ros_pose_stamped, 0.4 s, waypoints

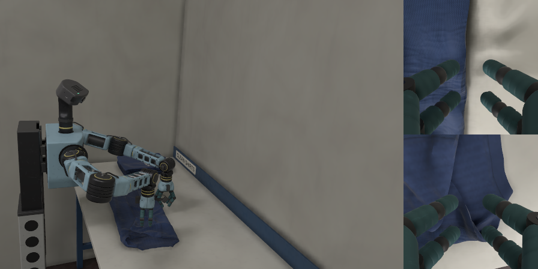R 370 -316 906, 0 0 -100, -29 -96 0, 22, tips 18 -19 131, 19 19 131, -19 19 131, -19 -19 131. L 541 -68 852, 0 0 -100, 100 -2 0, 21, tips 19 19 131, 19 -18 131, -19 -18 131, -19 18 131. Base. Camera -43 -1719 1750, 41 87 -27, 91 -40 9
right_pose: {position: {x: 0.3700, y: -0.3160, z: 0.9056}, orientation: {x: -0.989, y: 0.149, z: 0.002, w: 0.000}}
right_gripper: {position: 0.0225}
right_thumb: {thumb_x: 0.0182, thumb_y: -0.0195, thumb_z: 0.1310}
right_index: {index_x: 0.0186, index_y: 0.0192, index_z: 0.1314}
right_middle: {middle_x: -0.0186, middle_y: 0.0193, middle_z: 0.1311}
right_ring: {ring_x: -0.0186, ring_y: -0.0194, ring_z: 0.1311}
left_pose: {position: {x: 0.5412, y: -0.0680, z: 0.8523}, orientation: {x: -0.714, y: -0.700, z: -0.002, w: 0.001}}
left_gripper: {position: 0.0213}
left_thumb: {thumb_x: 0.0188, thumb_y: 0.0191, thumb_z: 0.1314}
left_index: {index_x: 0.0186, index_y: -0.0183, index_z: 0.1311}
left_middle: {middle_x: -0.0186, middle_y: -0.0184, middle_z: 0.1311}
left_ring: {ring_x: -0.0186, ring_y: 0.0184, ring_z: 0.1309}
base: {forward: 0.0000, left: 0.0000, turn_left: 0.000}

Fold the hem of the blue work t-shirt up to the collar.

right_pose: {position: {x: 0.5006, y: -0.2209, z: 0.8938}, orientation: {x: -0.956, y: 0.294, z: -0.001, w: 0.000}}
right_gripper: {position: 0.0395}
right_thumb: {thumb_x: 0.0182, thumb_y: -0.0279, thumb_z: 0.1310}
right_index: {index_x: 0.0186, index_y: 0.0279, index_z: 0.1314}
right_middle: {middle_x: -0.0186, middle_y: 0.0280, middle_z: 0.1311}
right_ring: {ring_x: -0.0186, ring_y: -0.0281, ring_z: 0.1311}
left_pose: {position: {x: 0.4745, y: -0.0282, z: 0.8724}, orientation: {x: -0.520, y: -0.854, z: -0.002, w: 0.001}}
left_gripper: {position: 0.0393}
left_thumb: {thumb_x: 0.0188, thumb_y: 0.0276, thumb_z: 0.1313}
left_index: {index_x: 0.0186, index_y: -0.0280, index_z: 0.1310}
left_middle: {middle_x: -0.0186, middle_y: -0.0281, middle_z: 0.1311}
left_ring: {ring_x: -0.0186, ring_y: 0.0283, ring_z: 0.1308}
